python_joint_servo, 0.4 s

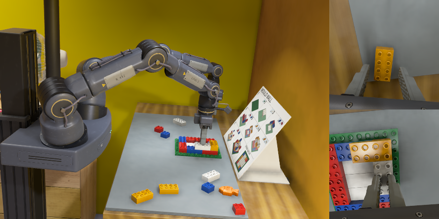R joints -33 77 -5 52 -14 63 35, 551 116 73, 0 0 -100, 7 -100 0, 13. L joints 33 69 8 26 -25 76 -126, 594 544 61, 0 0 -100, -99 16 0, 48. Torso joints 548. Base. Camera 475 -1299 666, -6 95 -32, 99 9 7
right.servo_j([-0.576, 1.336, -0.082, 0.908, -0.244, 1.096, 0.616])
right.gripper.move(0.013)
left.servo_j([0.582, 1.196, 0.141, 0.455, -0.444, 1.322, -2.197])
left.gripper.move(0.048)
torso.move(0.548)
base.move(0.000, 0.000, 0.000)

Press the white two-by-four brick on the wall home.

right.servo_j([-0.578, 1.223, -0.073, 1.014, -0.260, 1.100, 0.616])
right.gripper.move(0.048)
left.servo_j([0.582, 1.184, 0.141, 0.474, -0.444, 1.316, -2.193])
